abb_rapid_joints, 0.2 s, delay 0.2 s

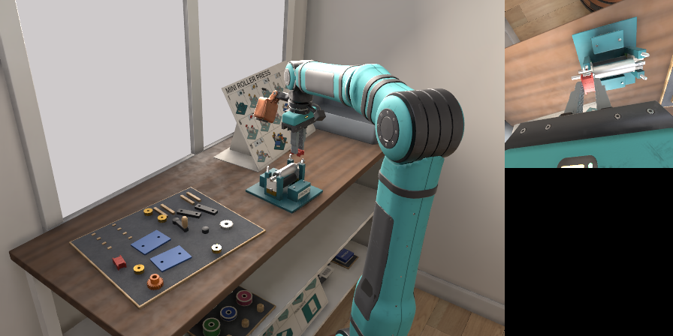R joints 51 -6 108 0 78 -33, 391 -416 136, -1 0 -100, 31 95 0, 20. Camera 32 795 740, 34 -81 -47, -92 -39 2
MoveAbsJ [51.4,-5.8,108.3,-0.3,77.5,-33.3], vmax, fine, tool0;
g_MoveTo 20.4;

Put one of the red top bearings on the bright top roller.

MoveAbsJ [51.3,-5.4,110.4,-0.3,75.1,-33.7], vmax, fine, tool0;
g_MoveTo 0.5;
